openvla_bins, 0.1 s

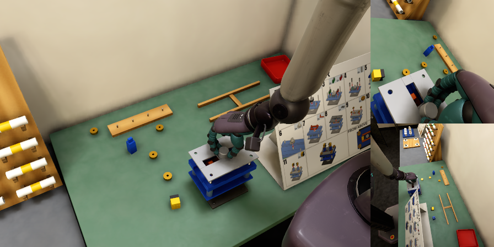R 99 70 825, -1 69 73, -85 -39 35, 18, tips 15 30 124, 24 64 125, 6 63 125, -10 43 56, -22 42 51. Camera 807, 0 -68 -73

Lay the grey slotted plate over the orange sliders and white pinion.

128 129 129 128 128 128 10 128 128 128 128 128 128 128 128 128 128 128 128 128 128 128
